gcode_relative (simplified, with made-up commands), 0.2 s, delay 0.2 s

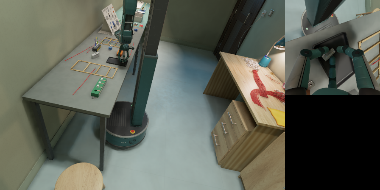R 79 -190 824, -2 47 -88, 85 48 24, 27, tips 0 -21 152, 19 11 153, -19 11 152. Base. Camera 110 1286 1620, -15 -77 -62, -98 6 16

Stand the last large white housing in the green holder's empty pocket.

G91 G1 X0.0 Y0.0 Z0.0 A0.0 B0.0 C0.0 S13.3
M100 (thumb) 0.0 0.5 0.0
M100 (index) -3.0 -1.7 0.1
M100 (middle) 1.4 -0.5 0.1
